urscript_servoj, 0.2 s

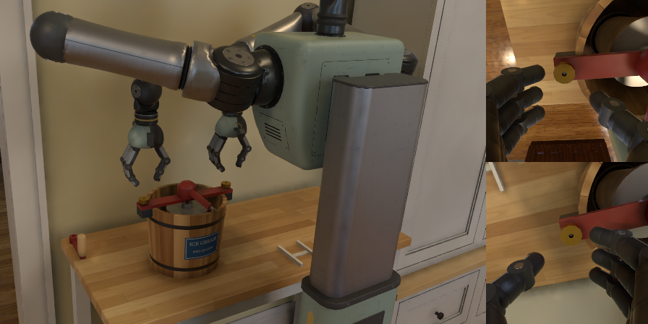R joints 106 5 -107 114 -69 8 117, 384 34 288, 0 1 -100, 15 99 0, 46, tips 0 -32 145, 23 29 147, 0 32 146, -23 29 147. L joints 115 62 -121 134 -77 2 -120, 383 295 290, 0 2 -100, -16 -99 -2, 45, tips 0 31 145, 23 -30 146, 0 -32 147, -23 -29 146. Torso joints 852. Base. Camera -790 783 806, 78 -53 -35, -54 -84 6
servoj([1.8484, 0.0883, -1.8716, 1.9920, -1.2034, 0.1372, 2.0439]) # right
rq_move(163) # right
set_thumb([0.000, -0.032, 0.145]) # right
set_index([0.023, 0.029, 0.147]) # right
set_middle([0.000, 0.032, 0.146]) # right
set_ring([-0.023, 0.029, 0.147]) # right
servoj([1.9996, 1.0788, -2.1114, 2.3349, -1.3361, 0.0267, -2.0917]) # left
rq_move(164) # left
set_thumb([0.000, 0.031, 0.145]) # left
set_index([0.023, -0.030, 0.146]) # left
set_middle([0.000, -0.032, 0.147]) # left
set_ring([-0.023, -0.029, 0.146]) # left
set_torso([0.852])
set_base([0.000, 0.000, 0.0000])

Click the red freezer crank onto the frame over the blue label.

servoj([1.8483, 0.0883, -1.8711, 1.9941, -1.2038, 0.1362, 2.0454]) # right
rq_move(166) # right
set_thumb([0.000, -0.031, 0.144]) # right
set_index([0.023, 0.030, 0.147]) # right
set_middle([0.000, 0.030, 0.146]) # right
set_ring([-0.023, 0.029, 0.146]) # right
servoj([1.9998, 1.0788, -2.1114, 2.3372, -1.3366, 0.0264, -2.0902]) # left
rq_move(165) # left
set_middle([0.000, -0.030, 0.147]) # left
set_ring([-0.023, -0.029, 0.147]) # left
set_base([0.000, 0.000, 0.0002])
